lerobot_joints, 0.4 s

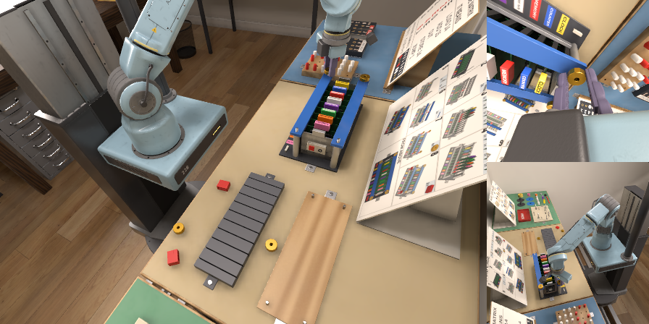R joints -61 40 -35 94 9 64 140, 487 333 113, 1 -1 -100, -63 78 -1, 25. Torso joints 460. Base. Camera 632 -383 567, -37 53 -76, 88 46 -11
{"j1.pos": -61.2, "j2.pos": 39.9, "j3.pos": -35.4, "j4.pos": 94.0, "j5.pos": 9.1, "j6.pos": 64.0, "j7.pos": 140.2, "grip.pos": 34, "t1.pos": 460.4, "forward.pos": 0.0, "left.pos": 0.0, "turn_left.pos": 0.0}

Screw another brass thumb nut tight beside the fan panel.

{"j1.pos": -64.9, "j2.pos": 41.2, "j3.pos": -41.7, "j4.pos": 94.9, "j5.pos": 12.8, "j6.pos": 65.4, "j7.pos": 156.0, "grip.pos": 0, "t1.pos": 460.3, "forward.pos": 0.0, "left.pos": 0.1, "turn_left.pos": 0.0}
